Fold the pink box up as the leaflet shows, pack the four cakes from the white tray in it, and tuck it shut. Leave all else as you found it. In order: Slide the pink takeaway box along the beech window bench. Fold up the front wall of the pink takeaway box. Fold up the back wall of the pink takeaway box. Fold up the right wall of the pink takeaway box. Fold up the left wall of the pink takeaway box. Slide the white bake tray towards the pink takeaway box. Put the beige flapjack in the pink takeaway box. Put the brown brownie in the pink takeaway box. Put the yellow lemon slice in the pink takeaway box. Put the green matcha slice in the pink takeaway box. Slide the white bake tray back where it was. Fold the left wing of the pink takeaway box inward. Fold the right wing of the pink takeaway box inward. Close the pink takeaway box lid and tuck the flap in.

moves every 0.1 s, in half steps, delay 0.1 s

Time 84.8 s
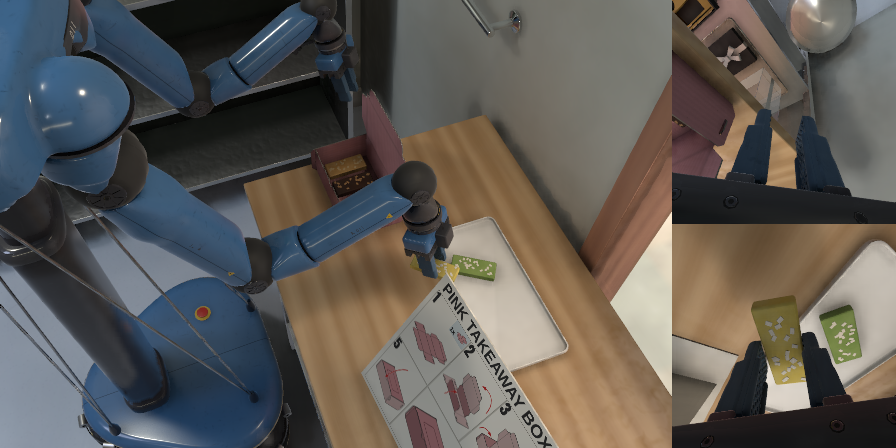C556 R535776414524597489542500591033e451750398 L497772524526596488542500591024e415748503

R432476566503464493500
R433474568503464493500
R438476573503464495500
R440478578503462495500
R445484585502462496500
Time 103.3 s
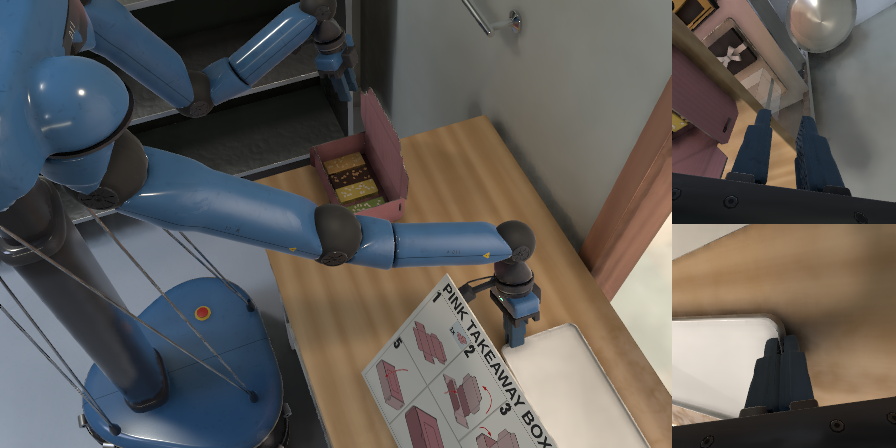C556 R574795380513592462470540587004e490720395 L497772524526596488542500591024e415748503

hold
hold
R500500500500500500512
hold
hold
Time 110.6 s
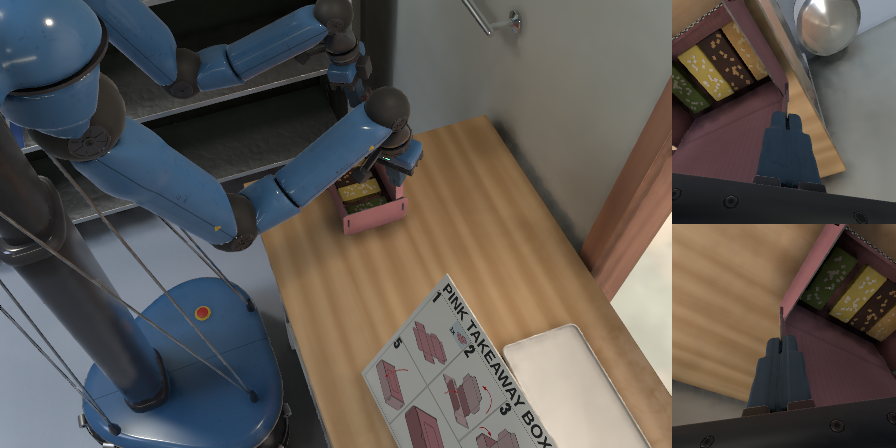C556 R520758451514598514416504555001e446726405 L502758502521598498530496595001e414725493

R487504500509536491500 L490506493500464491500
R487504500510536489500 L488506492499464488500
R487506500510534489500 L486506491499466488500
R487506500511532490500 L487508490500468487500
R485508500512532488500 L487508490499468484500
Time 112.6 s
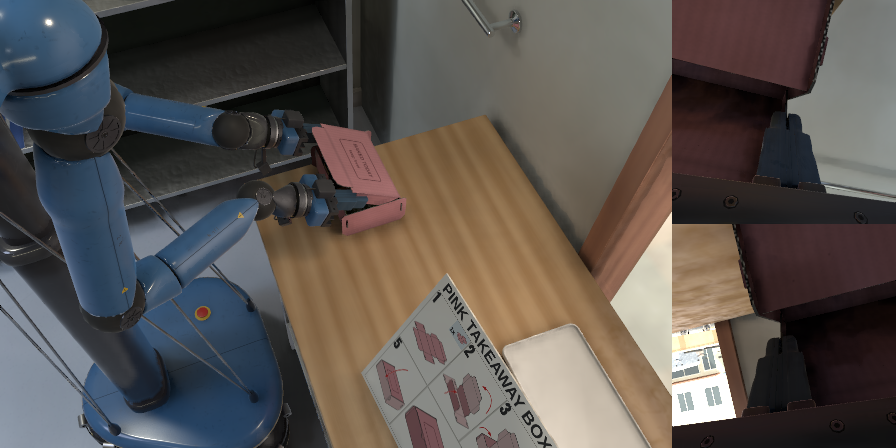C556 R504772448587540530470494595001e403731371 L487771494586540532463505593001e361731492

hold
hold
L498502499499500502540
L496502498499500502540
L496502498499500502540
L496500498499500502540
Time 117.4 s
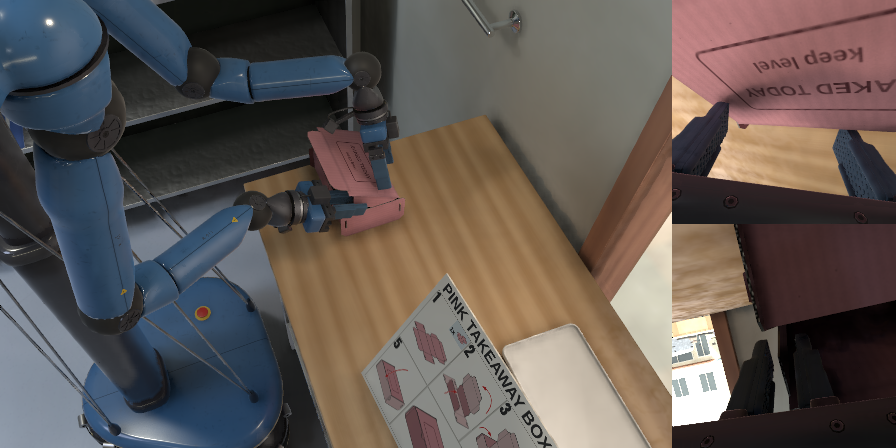C556 R503773448588535531468496595022e402730370 L516776468522590463510536593093e424721489

R491494496499500502500
R460478486
R430462479
R421452481499500502500
R427444495498500504500
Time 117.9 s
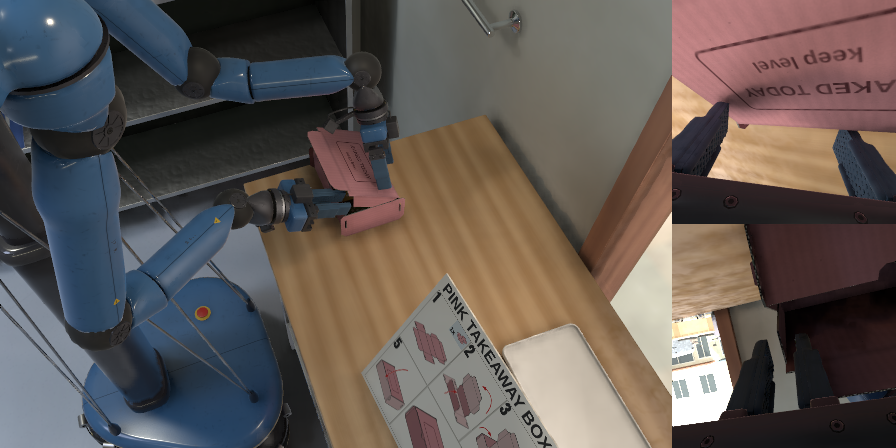C556 R492767445588536531468496595022e400728362 L516776468521590463509536593093e424721489

R445442528495498506500
R464444558491496509500
R485456579490496511500
R499470583491496509500
R507488570495498506500 L499500502
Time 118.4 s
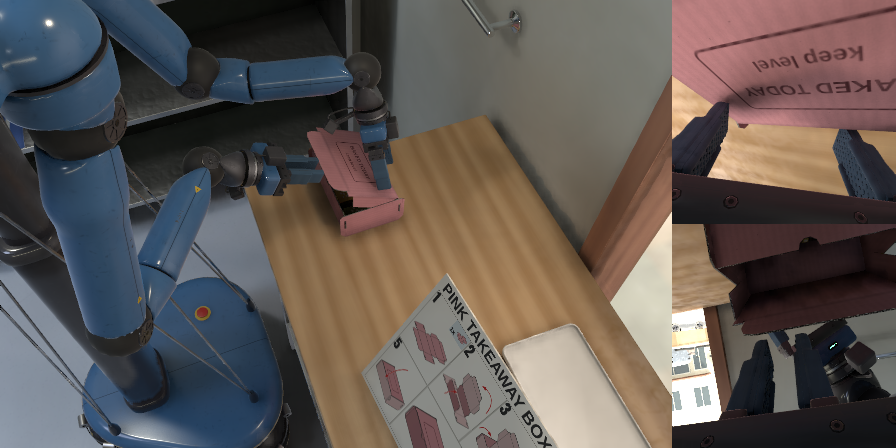C556 R482753457584545531466499594022e408729360 L516776468521590463509536593093e423721489

R511502547
hold
R501500503
hold
hold
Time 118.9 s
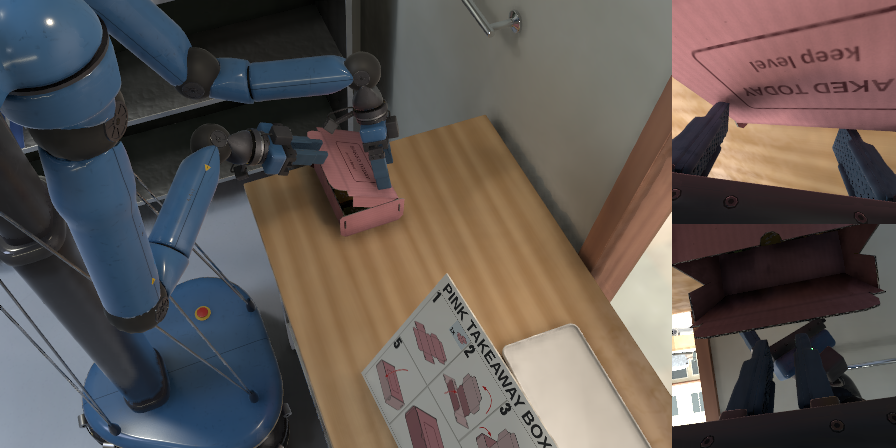C556 R483753465583547530466500594022e412731371 L516776468521590463509536593093e423721489

R496508500
R494518499
R495520497
R497518497
R499520497
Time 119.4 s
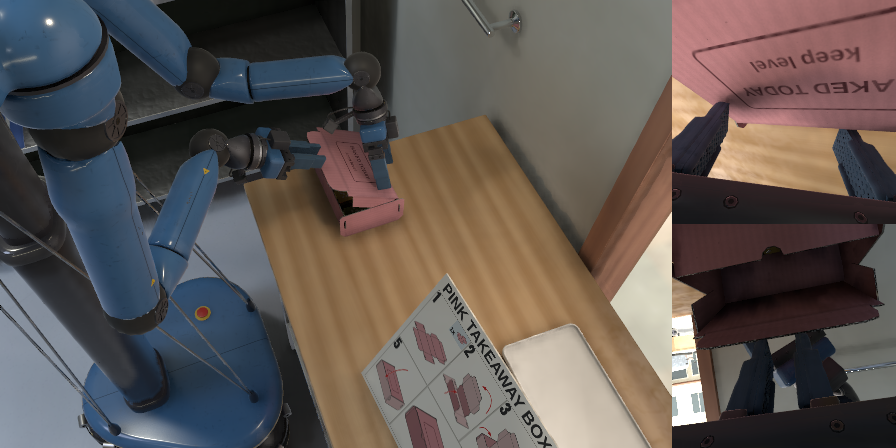C556 R482757465583547531465500594022e412731370 L516776468521590463509536593093e423721489

R498524499
R500532500
R504538502
R509538504
R515534507500500500500
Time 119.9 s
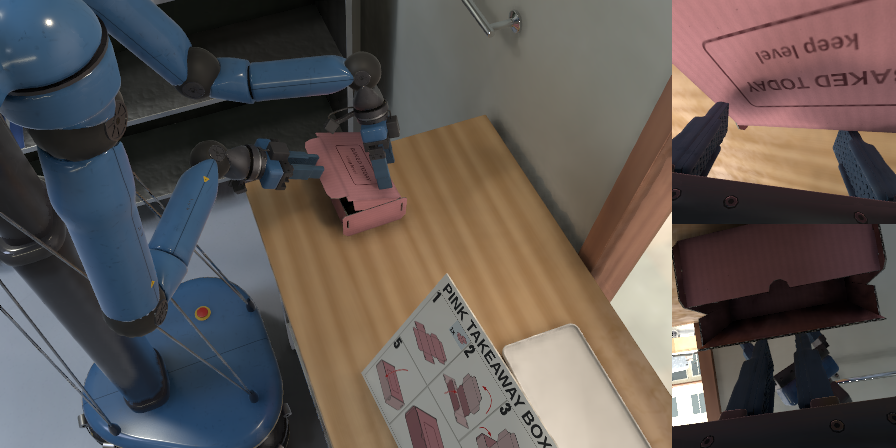C556 R481764464583547531465500594022e412731369 L517776469522590463511535593094e424721489

R522526510498500504500
R526518510497500507500
R521516507496500514500
R511514505494500517500
R505516503493500519500 L498502499505498503500
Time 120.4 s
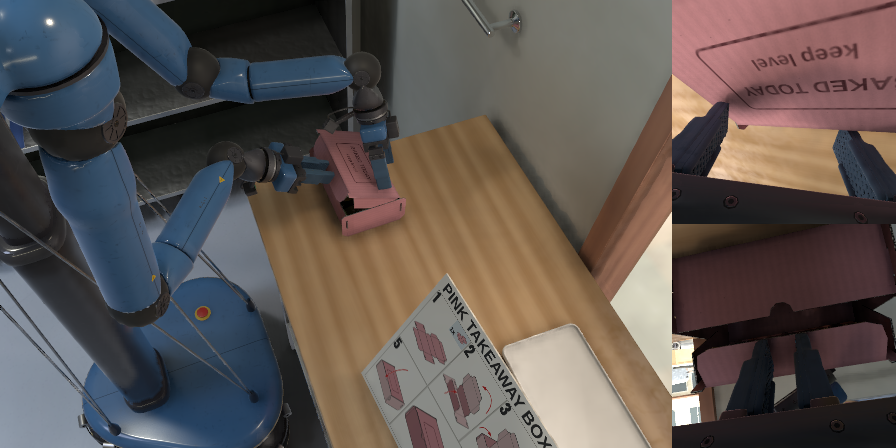C556 R486771466579554529465500594022e412732374 L516776469522590463510536593094e423721489

R505522503494500517500 L497504501513498506500
R502524501493500515500 L497506501516498508500
R498524499495500511500 L496508500515496509500
R495524497 L496508500515496509500
R493520497 L496506500516496508500
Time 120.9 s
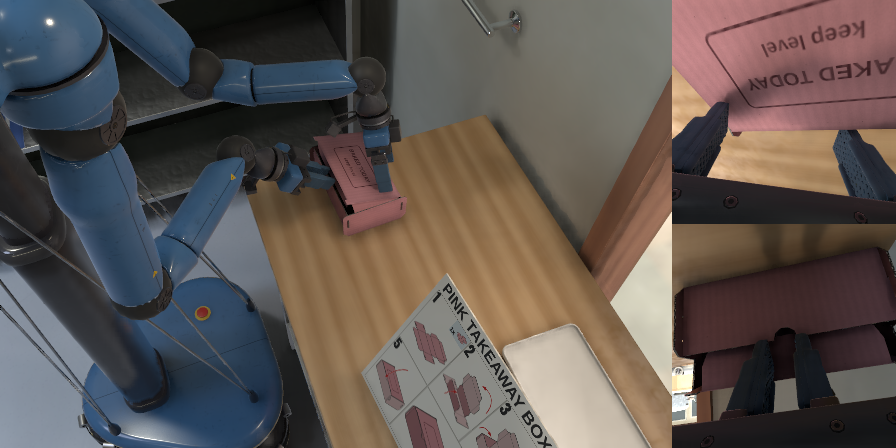C556 R485776466571566527465500594022e412732377 L517777469518595474508525596094e425719487

R496510498
hold
R501500503
hold
hold
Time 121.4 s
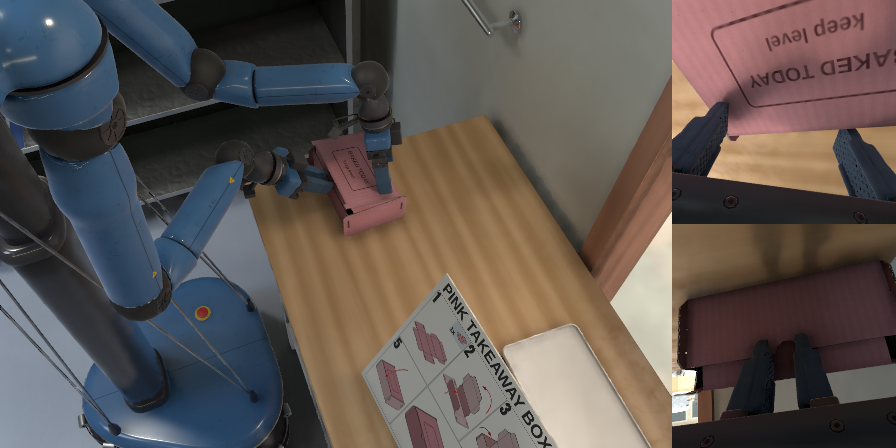C556 R484778466571566526465500594022e412732377 L516778469516596479507520598094e427719485

R498500499 L497506501507494503500
R496500500 L499508502513492506500
R490498498 L499510502517492506500
R485498493 L501512503517496506500
R476498489 L501512503515496505500
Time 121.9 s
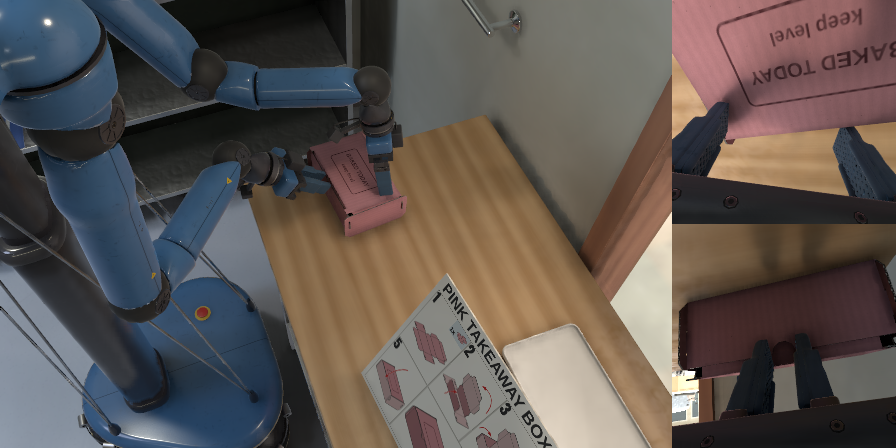C556 R482778465571565526465500594022e412732376 L516778469514598487503513599094e428718484

R472496489 L501510503514498504500
R482498492 L499512502
L499514502505498503500
R502500501
hold
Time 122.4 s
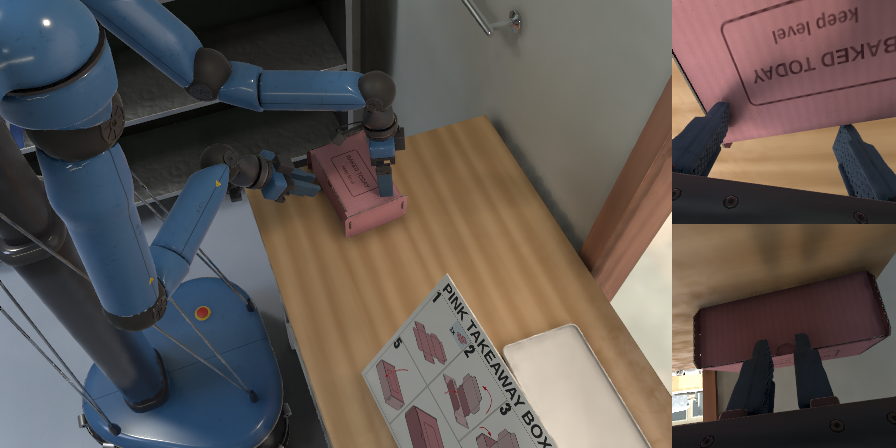C556 R478778463571565526465500594022e411732372 L516778469511599493502507600093e431716482

R503498497500500500538 L498508504505498498500
R505484480 L496482514507498494500
R507470461 L491452524510500489500
R506462454 L482438534511500481500
R504460453 L471442539513500477500
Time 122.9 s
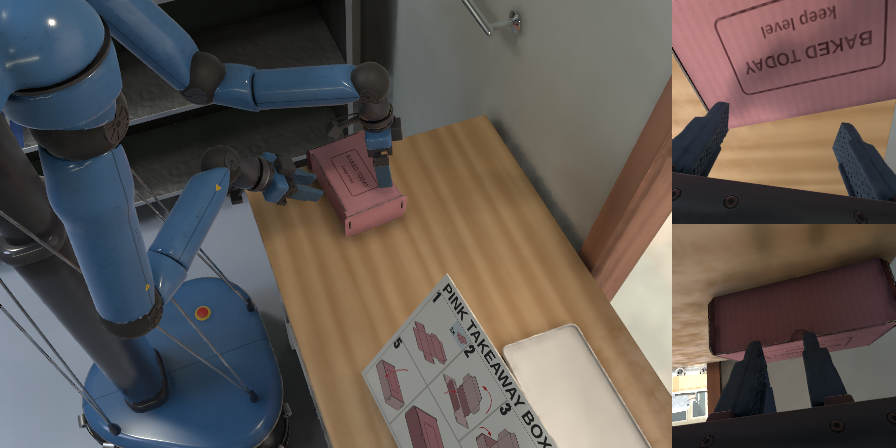C556 R479773458571566526465500594042e410731369 L515772473517598497502503600093e427718483

R506460454 L465450543513500477500
R507462457 L467458542511500476500
R507470466 L475470535509500480500
R505480474 L484480526507500485500
R504490486 L493492515
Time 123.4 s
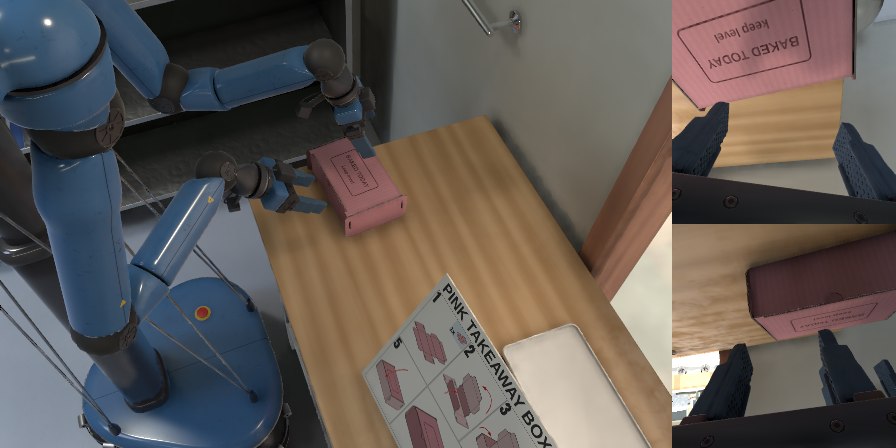C556 R480764447571565527465500594060e403728360 L507760483537593506501493600093e410727485

R502496496 L498498504
hold
hold
hold
hold
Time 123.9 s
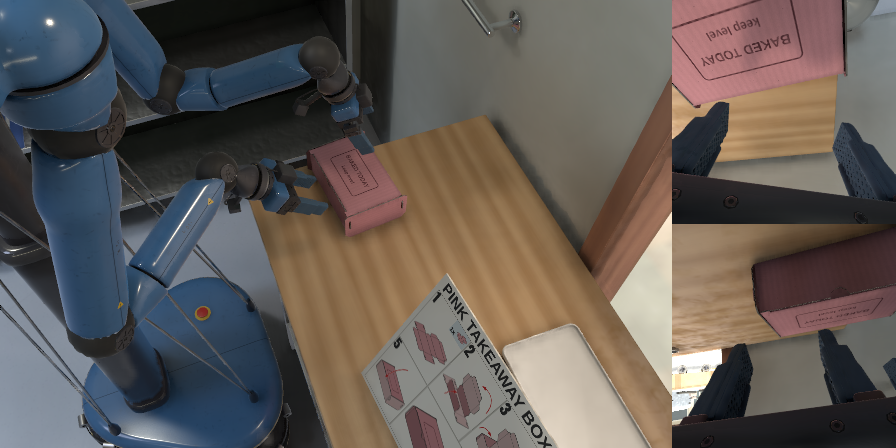C556 R481763445571565526465500594060e402727359 L507759484538592507501492600093e407728486

hold
hold
hold
hold
hold
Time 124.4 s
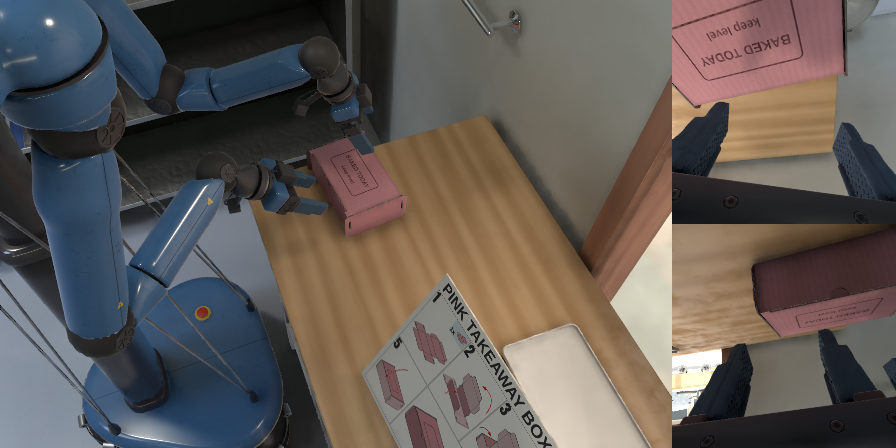C556 R481763445571565526465500594060e402727359 L507759484538592507501492600093e408728486

done
